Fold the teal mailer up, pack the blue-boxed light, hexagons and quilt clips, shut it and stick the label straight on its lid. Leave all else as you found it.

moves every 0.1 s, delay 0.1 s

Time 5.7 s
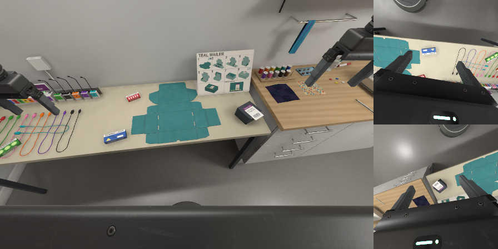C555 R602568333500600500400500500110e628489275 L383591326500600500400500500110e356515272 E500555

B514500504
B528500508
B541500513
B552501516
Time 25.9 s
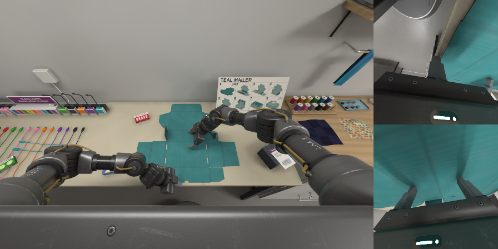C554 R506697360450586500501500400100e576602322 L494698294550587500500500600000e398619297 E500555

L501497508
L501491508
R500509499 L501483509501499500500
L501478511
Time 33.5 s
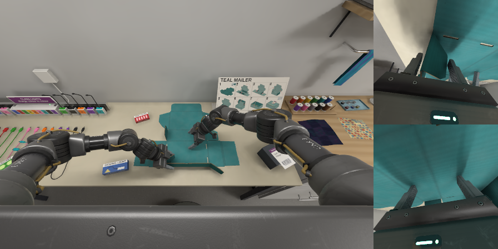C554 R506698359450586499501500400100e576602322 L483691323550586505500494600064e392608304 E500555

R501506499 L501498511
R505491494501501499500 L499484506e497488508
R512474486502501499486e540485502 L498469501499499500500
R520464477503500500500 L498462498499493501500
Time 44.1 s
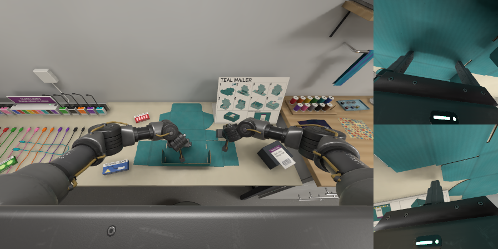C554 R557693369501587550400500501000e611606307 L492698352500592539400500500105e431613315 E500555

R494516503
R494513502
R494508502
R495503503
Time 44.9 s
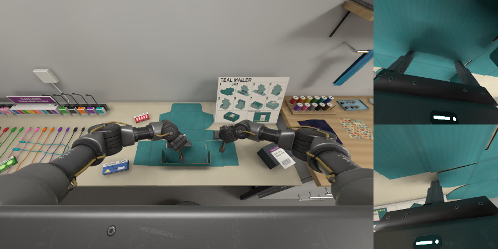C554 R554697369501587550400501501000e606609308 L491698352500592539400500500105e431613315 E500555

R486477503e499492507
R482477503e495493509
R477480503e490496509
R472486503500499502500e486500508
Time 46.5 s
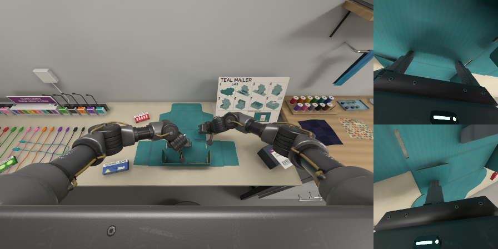C554 R523696372460586531408462486000e593611312 L492698352500592539400500499105e431613315 E500555

R500502502500500500500
hold
hold
hold
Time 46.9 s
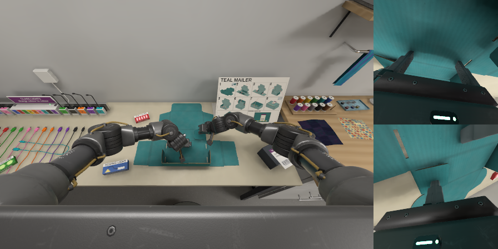C554 R523695372460586532408462487000e593611312 L492698352500592539400500499105e431613315 E500555

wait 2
R500495502499500499500
R499483502497501497500e501486510
R499472502494502494500
R500469501492502492500
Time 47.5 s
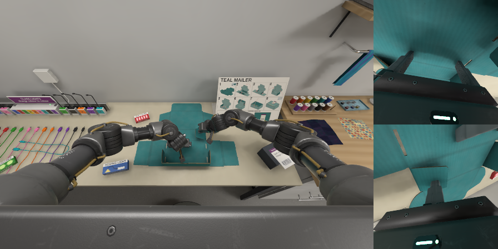C554 R523691372463588530407465488000e593609313 L492698352500592539400500499105e431613315 E500555

R502470501492502491532
R505470503491502490500
R513475507491502489540
R523486512491503490540
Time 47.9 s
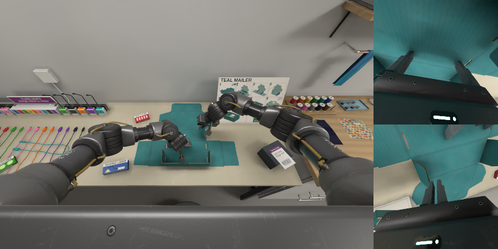C554 R524678372475595521403476494015e590600321 L492698352500592539400500499105e432613315 E500555

R524502512493503490531
R514517507496502491500
R505525503498501492493
R501525501499501493500
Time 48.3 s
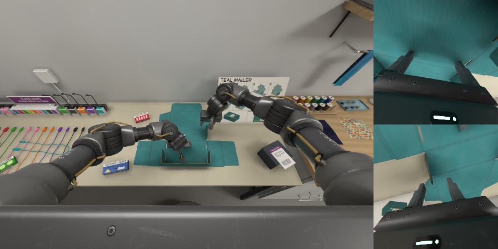C554 R531679375489598514401489499053e582594325 L492698352500592539400500499105e431613315 E500555

R502522502500501494481
R502520502500500495500
R503517502500500495490
R503515502500501496500
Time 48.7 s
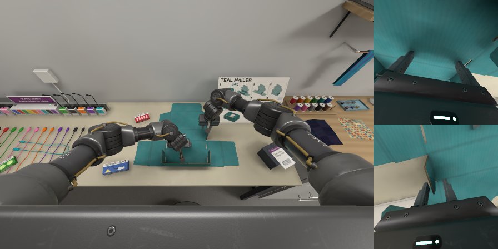C554 R532688375497599514400497500027e575597325 L492698352500592539400500499105e432613315 E500555

R503511502500501497500
hold
hold
hold
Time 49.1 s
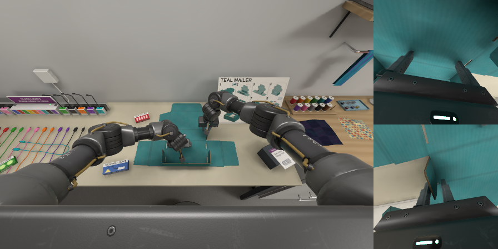C554 R533691375501599514400501501026e571598325 L492698352500592539400500499105e432613315 E500555

R500502502500500500487
hold
hold
hold
hold
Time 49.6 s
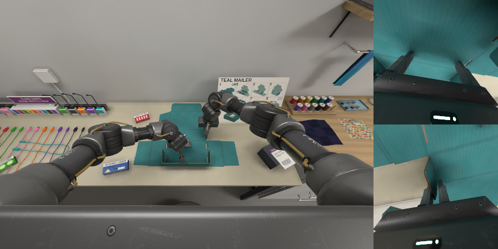C554 R533691375501599514400501501013e571598325 L492698352500592539400500499105e432613315 E500555

hold
R501501502499500500487
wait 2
R500502503
hold
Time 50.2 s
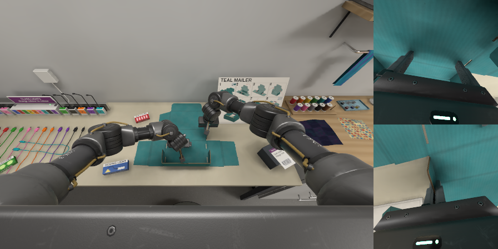C554 R533691375501599514400501501002e571598325 L492698352500592539400500499105e432613315 E500555

hold
hold
hold
R498502503 L498512499
R496502503 L496512499
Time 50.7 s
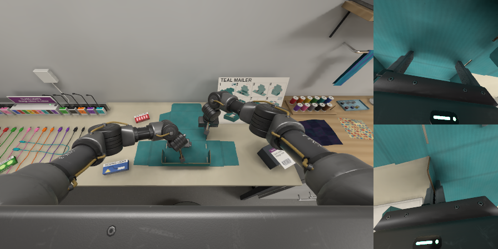C554 R533691375501599514400501501002e571598325 L492698352500592539400500499105e432613315 E500555

R494502503 L494512499
R493502503500500501500 L492512499
R493502502
R493502502 L492512499
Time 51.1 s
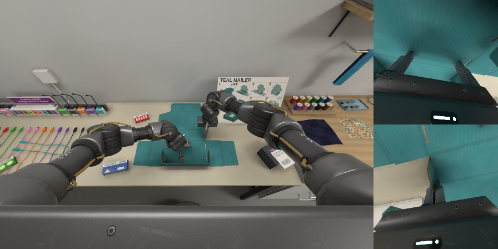C554 R531691375502599514400502500002e568598325 L490698352500592539400500499105e430613315 E500555

hold
hold
R493502502 L493512500
R492502502 L491512500
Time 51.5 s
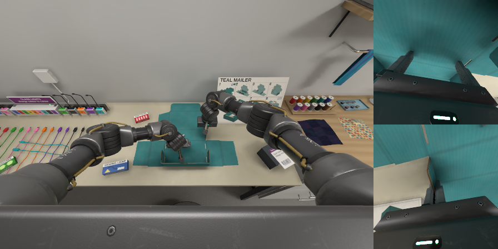C554 R531691375502599514400502500002e567598325 L490698352500592539400500499105e429613315 E500555

R492502502 L491512500
R492502501 L491512500
R494502501 L493512500
R496502501 L495512500
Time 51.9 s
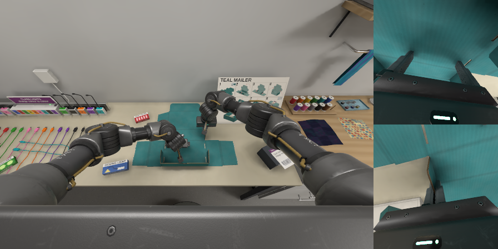C554 R530691375502599514400502500002e566598325 L489698352499592538400500499105e429613315 E500555

L496512500
hold
hold
R499499501504500501505
R502496499509499501500e534504496
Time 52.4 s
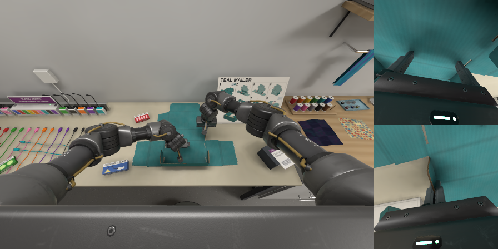C554 R530691375502599514400502500002e567598325 L489698352500592538400500499105e429613315 E500555

R502493496513499502500e541505494
R502491492513499501500
R501489488513500499500 L496512500
R500488484513500499500
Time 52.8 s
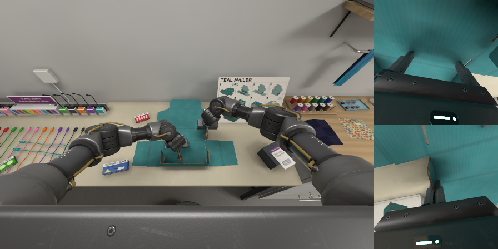C554 R531688373499595531400500500002e581600322 L489698351500592538400500499105e429613314 E500555

R499489480511499500500
R499491478507499500500
R499495477502498500505
R499497477
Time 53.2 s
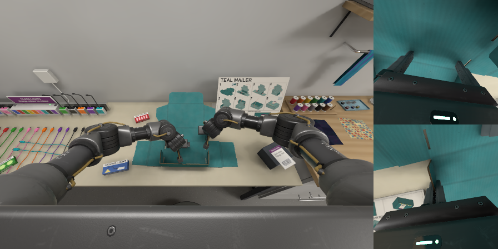C554 R531685366500588547400500501003e591604317 L490698351501593538400500501105e428613314 E500555

R498501476498498499500e504504497
R498504476
R498508478
R498511479
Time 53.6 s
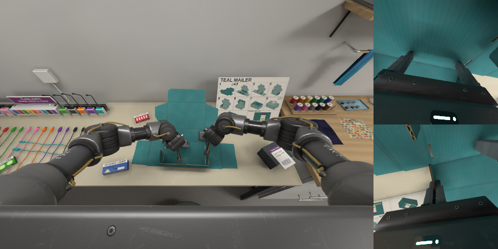C554 R531683358500587549400500501003e594606316 L489698351501593538400500501105e428613315 E500555

R499514482
R499515485
R499515489
R499515491
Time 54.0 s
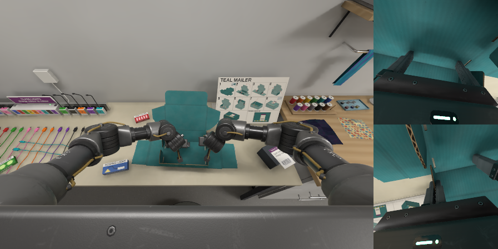C554 R531686351500587549400499501003e595608314 L489698352501593538400500501105e428613315 E500555

hold
hold
hold
R499509500498499499490 L494499500500499498487e492497501
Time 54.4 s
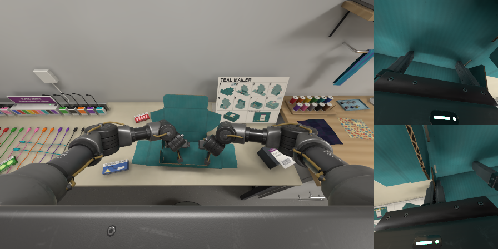C554 R531688349500587549400500500003e595610313 L489698352501592538400500501105e428613315 E500555

R499511498 L493485496500501496468e482493502
R499512496499499499500 L495469492500503493500e472490503
R499513495 L496459489500504491460e468488502
R500514494498498499500 L495457488499505491500
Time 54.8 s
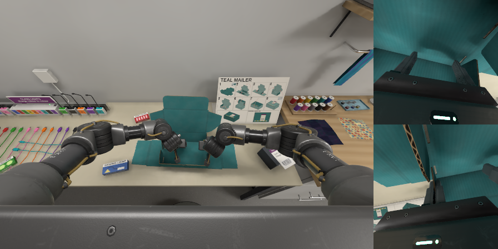C554 R531688347500587550400500501002e596610311 L488691348506592538400505504081e422610315 E500555

R500515494 L491459488499506491470
R499515494497499500500 L480467486500505492500
R499515494 L469479485500504494500
L465495486
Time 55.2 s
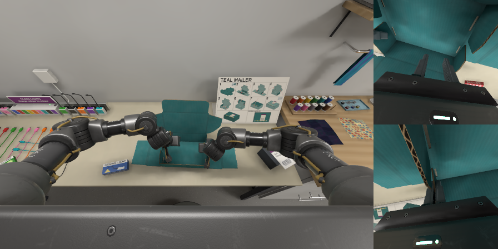C554 R531689346500585552400500500002e596611311 L485676344519591537402516510036e406605314 E500555

L468509490499501499497e464498481
R500510498 L476521494501499503500
L483529498502497507494
L492533502502496509500
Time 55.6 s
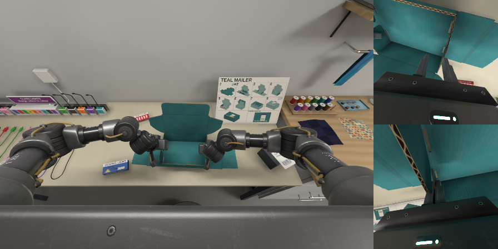C554 R532691345501585553400500501002e597611310 L471677338522590537402518512033e393604307 E500555

L497532505502496509490
L499527509502496509500
L499522510502496508497
L499517509502497506500e515505504
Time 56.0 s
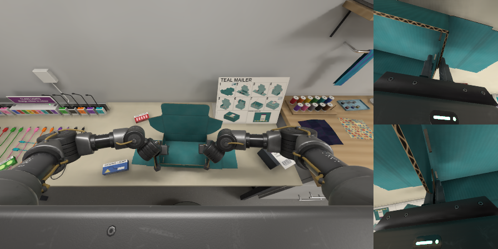C554 R531691345500585553400500501002e596611310 L468689339508591541400506507017e399611305 E500555

L499514505
L499509503
L500506502
L500504504
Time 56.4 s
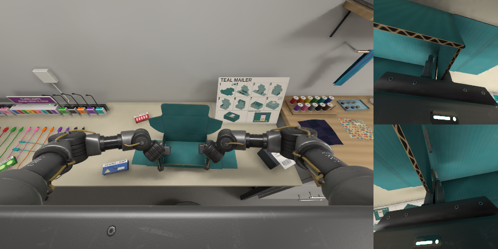C554 R531691345500585553400500501002e596611310 L468695341502590543400500504014e403613306 E500555

L501505506
L501505507
L501504506
L501503504
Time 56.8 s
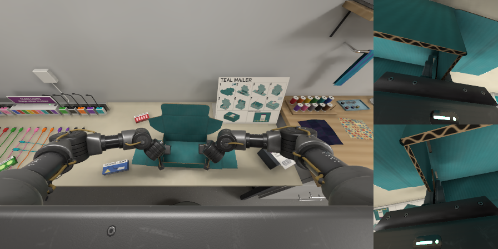C554 R531691345500585553400500501002e596611310 L468696343502591542400500504014e404613307 E500555

hold
hold
hold
L500501500500500500486
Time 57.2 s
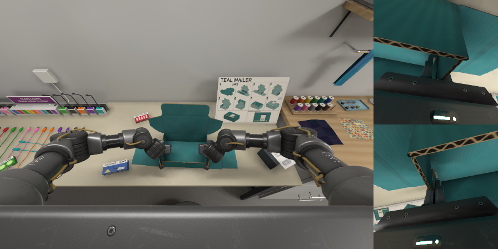C554 R531691345500585553400500501002e596611310 L468696344502591542400500504014e404613307 E500555

hold
hold
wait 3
R499508499496498499518
hold
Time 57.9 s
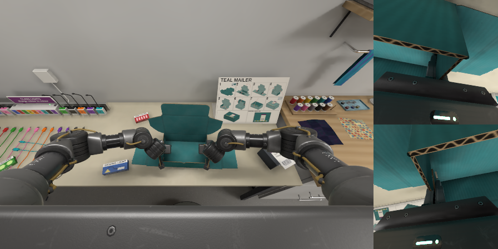C554 R531691345500585552400500501002e596611310 L468696344502591542400500504002e404613307 E500555

R499506499497499500536
R500502501 L500502501
R500492500
R501484497499499502500e506495501
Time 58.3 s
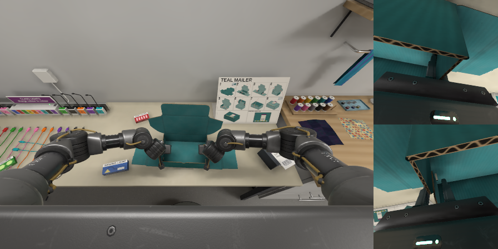C555 R531692344500586551400500500036e596611310 L468696344502591542400500505002e404612306 E500555

R501476496499498505500
R501471497500497509500
R502470496500496511500
R507471496500496512500
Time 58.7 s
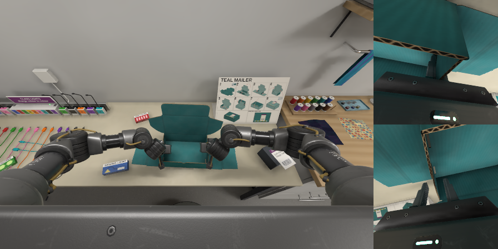C555 R531683343493586550400493497038e602608309 L469696344502591542400500505002e404612307 E500555

R515476495500497509500
R527482494500499505500e538482487
R538488494500500500489e536481486
R546492494500502497500e534482483
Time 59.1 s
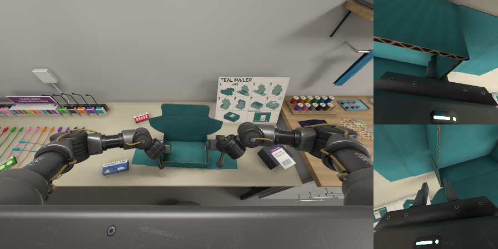C554 R538673341480585550402481493038e617601305 L468696344502591542400500505002e404612307 E500555

R549497493499503494482e531485482
R550502493499504493500e528488481
R548512494500504493491e525492477
R544524496500504493500
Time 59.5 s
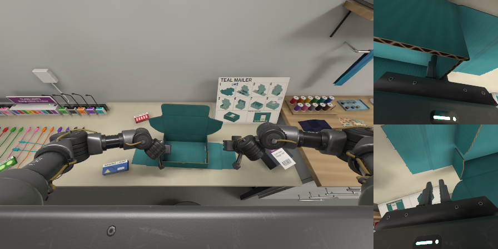C554 R557671338488586550401487497017e630595298 L468696344502590543400500505002e404612307 E500555

R539534497500504493493
R531540498500504493500
R524540498500503494500
R518535499500502497500e498510494
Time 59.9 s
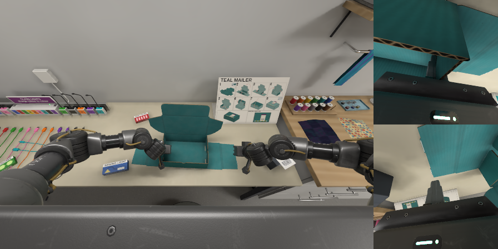C554 R574683336499587550400497503000e636597289 L468696344502590543400500505002e404612307 E500555

R512524499
R506511501
hold
hold
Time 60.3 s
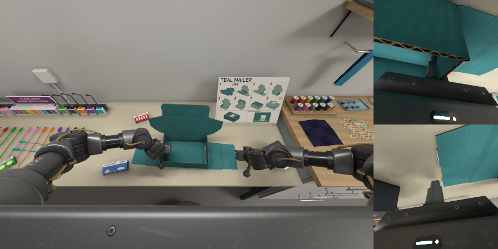C554 R579694336502587550400500505000e636600287 L468696344502590543400500505002e404612307 E500555

hold
hold
R499499500
R499498499
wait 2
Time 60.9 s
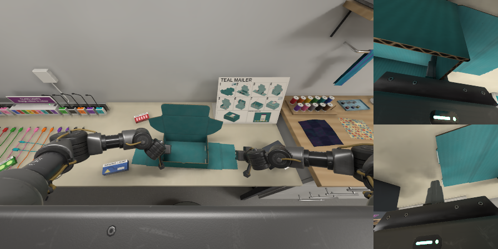C554 R579693336502587550400500504000e636600287 L468696344502590543400500505002e404612307 E500555

hold
R497508500
R494515499
R492515498
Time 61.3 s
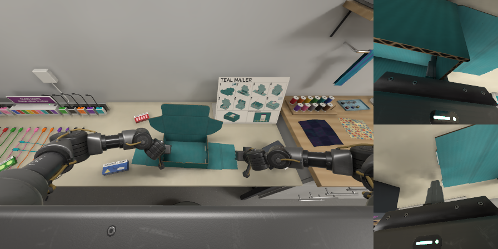C554 R578695336502587550400500505000e635600287 L468696344502590543400500505002e404612307 E500555

R493509499
R494503500
R494499501
R493492501
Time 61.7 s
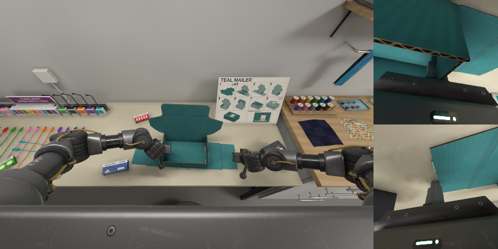C554 R576698335503587550400500505000e633603287 L468696344502590543400500505002e404612307 E500555

R493484501
R491477501
R487475502500499502500
R483475502500497507500e505489504 L502502500500500500500
